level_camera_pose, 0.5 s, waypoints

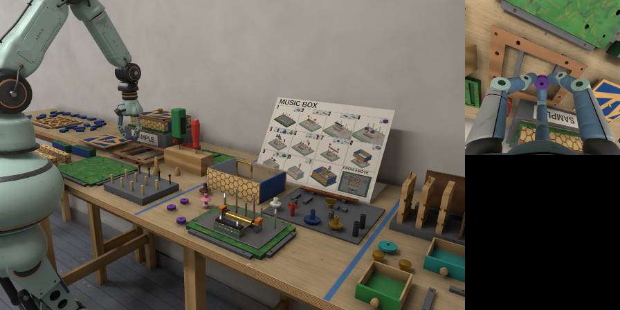R -397 370 1406, 0 100 1, -71 0 71, 19, tips 0 -19 146, 14 9 146, -15 7 146. Base. Camera 466, 0 30 95, 100 -1 0
R401592602500600501429500571019t500500500i500500500m500500500 B500500500

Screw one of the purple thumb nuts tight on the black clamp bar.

R417593574501600500428501570005t500513494i487491493m515492492
